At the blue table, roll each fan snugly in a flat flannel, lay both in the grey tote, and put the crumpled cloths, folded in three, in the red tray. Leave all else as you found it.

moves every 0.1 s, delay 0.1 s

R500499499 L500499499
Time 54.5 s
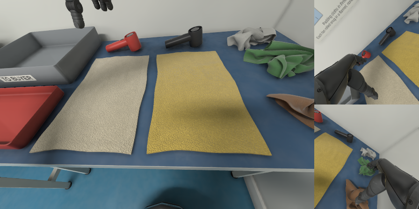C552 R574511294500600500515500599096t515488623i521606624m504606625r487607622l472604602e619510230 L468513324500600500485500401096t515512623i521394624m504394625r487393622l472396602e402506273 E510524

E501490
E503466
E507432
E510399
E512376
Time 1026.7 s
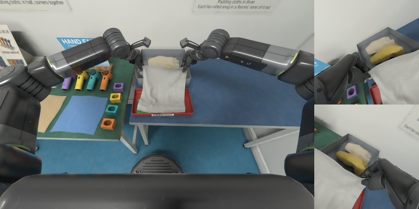C557 R538600374479598500500500600000t516536626i524548625m507549627r490543556l478542551e610550299 L480600374521598500500500400000t515456625i525452625m506451625r490457556l478458551e403561305 E500555

hold
hold
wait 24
R499498497 L500498497500499500500
R499497494 L500498494500498500500
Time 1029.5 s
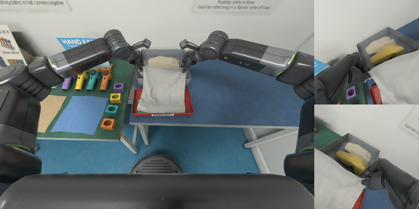C557 R538601374479598500500500600000t516536626i524549625m507549627r490543556l478542551e609550299 L479601375521598500500500400000t515456625i525452625m506451625r490457556l478458551e403560305 E500555

R499496490500499499500 L500497490500497500500
R499495487 L499497486500496500500
R500495486 L499497485500495500500
R500496486 L499497485500495500500
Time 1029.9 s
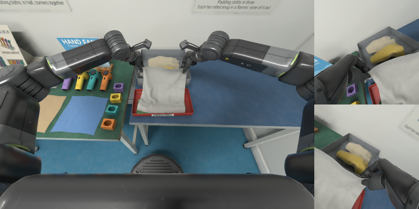C557 R537601371480598500499500600000t516536626i524549625m507549627r490543556l478542551e611550298 L480600372521598501504500400000t515456625i525452625m506451625r490457556l478458551e402560305 E500555

R499497486 L500498486500495500500
R499498486 L500498486500496500500
R500498486 L500499486500496500500
R500499486 L500499485500496500500
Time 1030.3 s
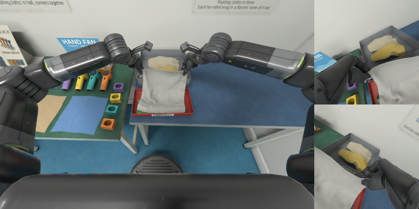C557 R537600367480598500499500600000t516536626i524549625m507549627r490543556l478542551e613549296 L479600367521598502510500400000t515456625i525451625m506451625r490457556l478458551e401560304 E500555

R500499486 L500500485500496500500
R499500486 L499500485500496500500
R500500485 L499500485499496500500
R499501485 L500500485499496500500
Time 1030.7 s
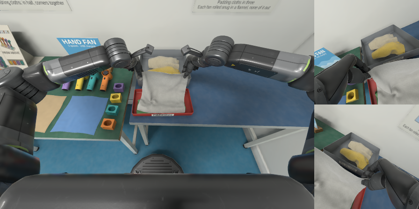C557 R537600362480598500499500600000t516536626i524549625m507549627r490543556l478542551e615550294 L479600361520598504515500401000t515456625i525451625m506451625r490457556l478458551e400561304 E500555

R500501485 L500501486500496500500
R500501486 L500502486500497500500e498499499
R500501486 L499502486500497500500
R499502486 L499501486500497500500
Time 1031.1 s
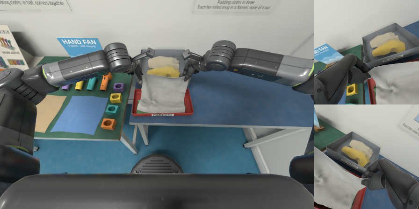C557 R537600356480598500500500600000t516536626i524549625m507549627r490543556l478542551e617550292 L480601356520598504520500402000t515456625i525451625m506451625r490457556l478458551e400562303 E500555

R499502486 L500502486500497500500
R500503486 L500503486
R500503486 L500504486500498500500
R500504486 L500504486500497500500
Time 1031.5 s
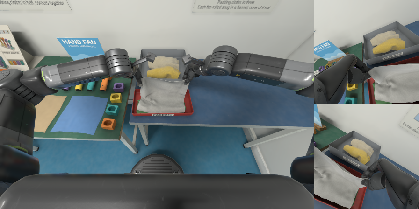C557 R537602351480598500499500600000t516536626i524549625m507549627r490543556l478542551e618551291 L480602351520598505523500403000t515456625i525451625m506451625r490457556l478458551e399562303 E500555

R499504487 L500504486
R500505487e502499497 L500505486500498500500
R500506487 L500506487
R500506487 L500506487
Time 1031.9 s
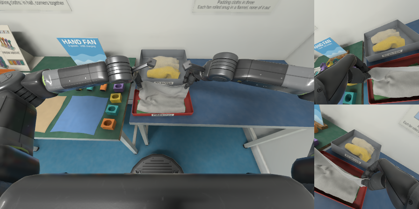C557 R537604347480598500500500600000t516536626i524549625m507549627r490543556l478542551e620551289 L480604346520598506526500403000t515456625i525451625m506451625r490457556l478458551e399564302 E500555

R499505488 L500505488
R499506488 L499506488
R500507488 L499507489
R500507488 L499507488e499501498
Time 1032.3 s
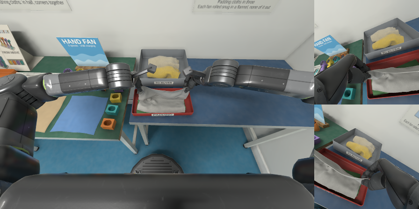C557 R537606342480598500499500600000t516536626i524549625m507549627r490543556l478542551e621552288 L480606342520598506526500403000t515456625i525451625m506451625r490457556l478458551e398565301 E500555

R500507488 L500508488
R499508488 L500508489
R500509489 L499509489
R500508490 L499508490
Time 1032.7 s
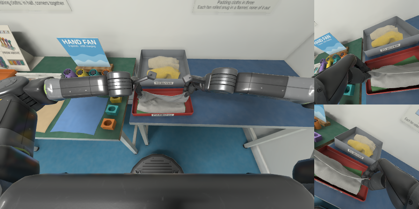C557 R537610338480598500499500600000t516536626i524549625m507549627r490543556l478542551e622554286 L480610338520598506526500403000t515456625i525451625m506451625r490457556l478458551e398567301 E500555

R500506492 L500507491
R500505493 L500505493
R500503496 L500502496
hold
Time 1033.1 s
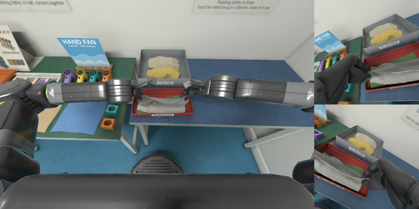C557 R538612335480598500499500600000t516536626i524549625m507549627r490543556l478542551e623555285 L480613335520598506526500403000t515456625i525451625m506451625r490457556l478458551e398569300 E500555

hold
hold
hold
hold
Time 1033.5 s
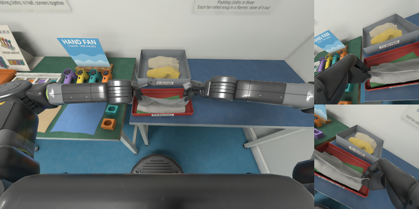C557 R538613335480598500499500600000t516536626i524549625m507549627r490543556l478542551e623556285 L480613334520598506526500403000t515456625i525451625m506451625r490457556l478458551e397569300 E500555

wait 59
R499500497 L499501498
R499502496 L499502496
R499504493 L499504493
R499506492500500501500 L500505491
R499507491 L500507490
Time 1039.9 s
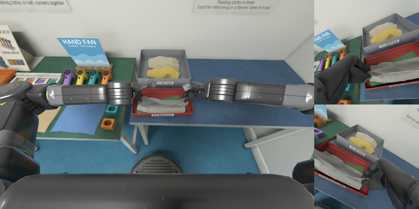C557 R537614333480598500499500600000t516536626i524549625m507549627r490543556l478542551e623556285 L480614333520598506526500403000t515456625i525451625m506451625r490457556l478458551e397570300 E500555

R500507491 L500507491
R500506491 L499507492
R499507491 L499507492
R499508492 L499508492499499500500
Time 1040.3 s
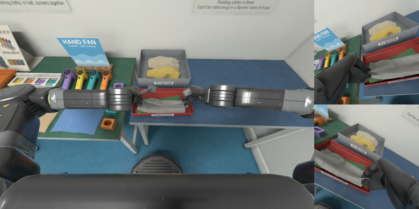C557 R537617330479598500499500600000t516536626i524549625m507549627r490543556l478542551e623558284 L480617330520598506526500403000t515456625i525451625m506451625r490457556l478458551e397572299 E500555

R499508492 L500508492
R500507493 L500508492
R500507493 L500508492
R500506494 L499507494
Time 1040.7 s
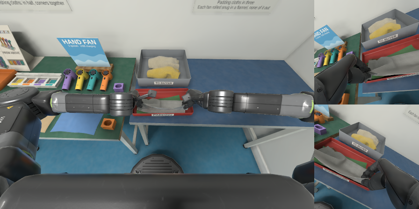C557 R537620327479598500499500600000t516536626i524549625m507549626r490543556l478542551e624560283 L480621327520598505527499404000t515456625i525451625m506451625r490457556l478458551e397574298 E500555

R499505495 L499504496e500500500
hold
L500500498
hold
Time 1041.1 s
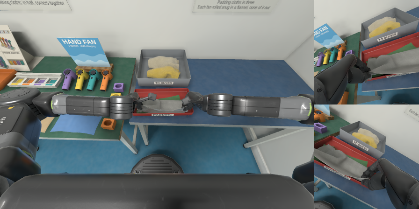C557 R537622326479598500499500600000t516536626i524549625m507549626r490543556l478542551e624561283 L480622326520598505527499404000t515456625i525451625m506451625r490457556l478458551e397575298 E500555

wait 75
R500499499499500500500 L500499500
R500499501 L500499502
R500499505498500500500 L500499505498501500500
R500499508496500500500 L499499508496502500500
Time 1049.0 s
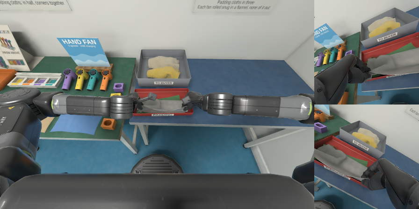C557 R537622326479598499499501600000t516536626i524549625m507549626r490543556l478542551e624561283 L480622326520598505527499404000t515456625i525451625m506451625r490457556l478458551e397575298 E500555

R500499511495500500500 L499498511495502500500
R500499512494500499500 L499499512495502500500
R499499512494500499500 L499499512495502500500
R500499511495500500500 L500499512495502500500
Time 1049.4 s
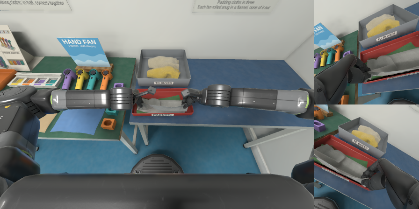C557 R537622330479598492499508600000t516536626i524549625m507549626r490543556l478542551e622560285 L480622330520598498524493403000t515456625i525451625m506451625r490457556l478458551e397573298 E500555

R500499511495500500500 L500498512495502499500
R500499511495500500500 L500499511496502499500
R499499511495500500500 L499500511496502499500
R499500511496500500500 L499501510496502500500
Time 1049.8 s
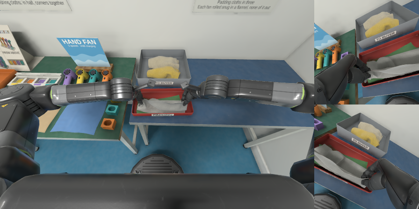C557 R537622335479597485500515599000t516536626i524549625m507549626r490543556l478542551e620558288 L480622334520597491520487403000t515456625i525451625m506451625r490457556l478458551e397572299 E500555

R499501510496500500500e494494508 L500501511495502499500
R500503510496500500500e495495507 L500502511496502499500
R500504510496500500500 L500504511496502499500
R500506510496500500500 L499505510496502500500
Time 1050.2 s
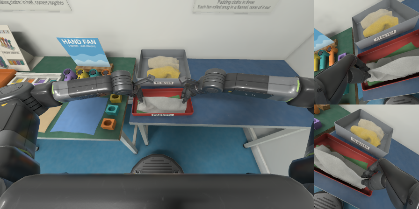C557 R537623339479596480499521598000t516536626i524549625m507549626r490543556l478542551e618557290 L480623339521597484517480403000t515456625i525451625m506451625r490457556l478458551e397571299 E500555

R500506510496501500500 L499505509496502500500e503497503
R500505508497500500500 L499504507497502500500e502497503
R500503505498500500500 L500503505498502499500e502498502
R500501502 L500502503
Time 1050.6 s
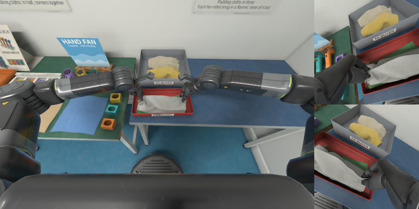C557 R537626342479595475499526597000t516536626i524549625m507549626r490543556l478542551e616557293 L480625342520596479515476404000t515456625i525451625m506450625r490457556l478458551e398570300 E500555

hold
hold
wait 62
L500499499499500500500
R499500501499500500500 L500500501
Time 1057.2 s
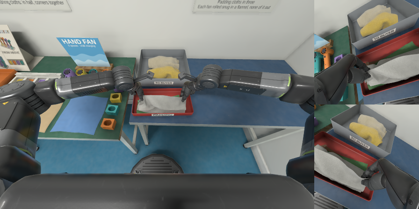C557 R537626343479594474500526597000t516536626i524549625m507549626r490543556l478542551e616557293 L480626343521595478514475404000t515456625i525451625m506450625r490457556l478458551e399570300 E500555

R499502503498500500500 L499502503497501500500
R499504506496500500500 L499504506496502500500
R500505508496500500500 L499505507495503499500
R500505508495500500500 L500506508495503499500
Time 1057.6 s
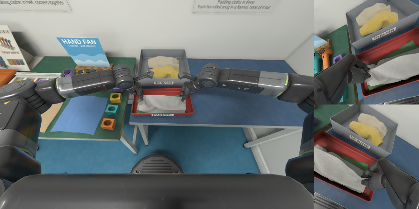C557 R537627344479594472500529596000t516536626i524549625m507549626r490543556l478542551e615558294 L479627344520595475513472405000t515456625i525451625m506450625r490457556l478458551e399570301 E500555

R500506508495500500500 L500507508495503498500
R499507507495500500500 L500507507495503499500
R499507507495500499500 L499507507495503499500
R500507506495500499500 L500507506495503499500
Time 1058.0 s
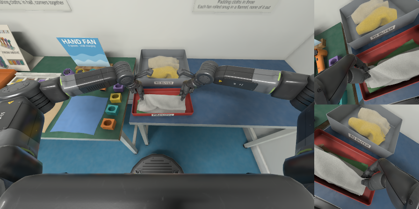C557 R537630347479592466500535594000t516536626i524549625m507549626r490543556l478542551e612559297 L479630347521592467508465407000t515456625i525451625m506450626r490457556l478458551e401571302 E500555

R500507506495500500500 L500508506495503498500
R500508506495500500500 L499508506495503498500
R500508506496500500500 L499508505495503499500
R500507504496500500500 L500507504496502499500
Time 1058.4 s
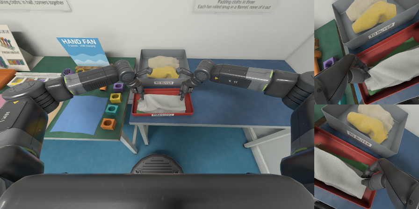C557 R537633349479589459500542591000t516536626i524549625m507549626r490543556l478542551e608560299 L479633349521589460503459409000t515456625i525451625m506450626r490457556l478458551e403572303 E500555

R500505502497500500500 L500505502497501499500
R500502501 L500502501
R500500500 L499500500499500500500
hold
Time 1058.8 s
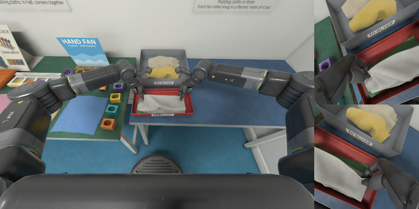C557 R537635351480587455499546589000t516536626i524549625m507549626r490543556l478542551e606561301 L479635350521587456501455411000t515456625i525451625m506450626r490457556l478458551e405573303 E500555

hold
L500499499
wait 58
L499499499
L498499499
L497499500
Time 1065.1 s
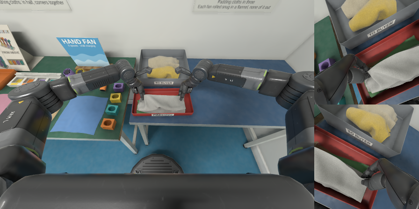C557 R537635351480587456500545589000t516536626i524549625m507549626r490543556l478542551e606561301 L479635350521587456501454411000t515456625i525451625m506450626r490457556l478458551e405574303 E500555

L497499500
L497499500
L497499499
hold
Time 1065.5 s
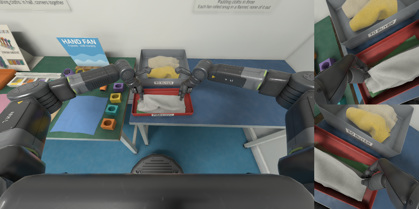C557 R537635351480587456500545589000t516536626i524549625m507549626r490543556l478542551e606561301 L478635351521587456501454411000t515456625i525451625m506450626r490457556l478458551e405573303 E500555

hold
hold
hold
Lt506462479
Lt504472486i495511494m499512492r500501502l500501501
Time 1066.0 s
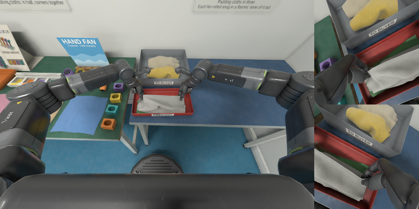C557 R537635351480587456500545589000t516536626i524549625m507549626r490543556l478542551e606561301 L478635351521587456501454411000t515456625i525451625m506450626r490457556l478458551e404573303 E500555

Lt501495496i498498499m500498497r500501504l501501503
Lt501511500i500488501m501489499r501503507l501503506
Lt501514500i498485501m503489500r500502508l501502507
Lt500516501i498489500m502490501
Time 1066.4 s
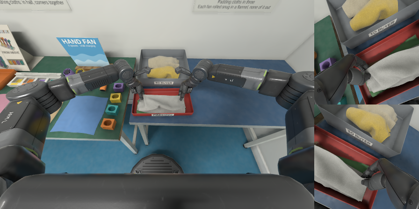C557 R537635351480587456500545589000t516536626i524549625m507549626r490543556l478542551e606561301 L478635351521587455501454411001t516459624i525444626m506443624r490460561l479461555e404573303 E500555

Lt499507500i499496499m501496500r500500502
Lt500501500i500501499m500499500r500500501l500500501
Lm499501500
hold
Lm500501500
hold
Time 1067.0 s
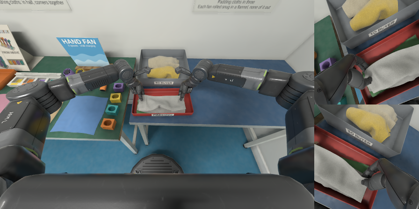C557 R537635351480587456500545589000t516536626i524549625m507549626r490543556l478542551e606561301 L478635351521587455501454411016t515469624i524438625m506437625r490460566l479461559e404573303 E500555

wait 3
L498499499
L495498499
L492498500
L490498500500501500500
L489498500
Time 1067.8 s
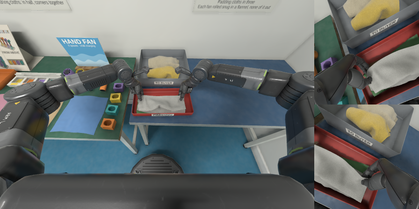C557 R537635351480587456500545589000t516536626i524549625m507549626r490543556l478542551e606561301 L476635351521587455501454411016t515469624i524438625m506437625r490460566l479461559e403573302 E500555

L488498499
L488498499
L489498499
L489498500
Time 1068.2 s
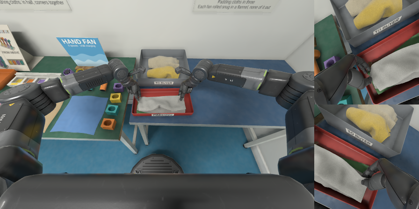C557 R537635351480587456500545589000t516536626i524549625m507549626r490543556l478542551e606561301 L472635351521587455500454411016t515469624i524438625m506437625r490460566l479461559e400573300 E500555

L489498500e494495497
L489498500
L489498500
L488498499
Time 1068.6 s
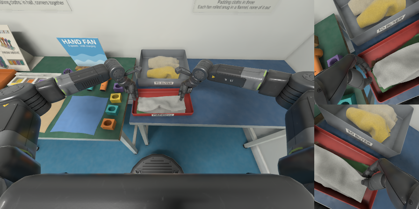C557 R537635351480587456500545589000t516536626i524549625m507549626r490543556l478542551e606561301 L467635351520587455500454411016t515469624i524438625m506437625r490460566l479461559e398572299 E500555

L489498499
L491498500
L493498500
hold
